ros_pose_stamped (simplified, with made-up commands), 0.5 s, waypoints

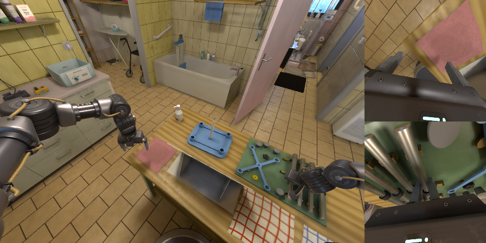R 380 -569 34, 33 -27 -90, 62 78 0, 16. L 563 227 107, 0 0 -100, 0 -100 0, 110. Base. Camera 132 -5 729, 71 -3 -71, -5 -100 0
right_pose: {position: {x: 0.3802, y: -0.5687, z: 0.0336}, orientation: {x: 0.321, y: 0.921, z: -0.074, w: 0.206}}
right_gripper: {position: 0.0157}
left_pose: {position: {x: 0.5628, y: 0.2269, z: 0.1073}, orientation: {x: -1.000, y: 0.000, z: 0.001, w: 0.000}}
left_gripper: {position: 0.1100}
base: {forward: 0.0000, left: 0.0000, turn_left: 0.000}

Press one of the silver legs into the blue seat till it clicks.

right_pose: {position: {x: 0.4554, y: -0.4831, z: 0.1382}, orientation: {x: 0.457, y: 0.880, z: 0.053, w: 0.118}}
right_gripper: {position: 0.0001}
left_pose: {position: {x: 0.5625, y: 0.2274, z: 0.1074}, orientation: {x: -1.000, y: 0.000, z: 0.001, w: 0.000}}
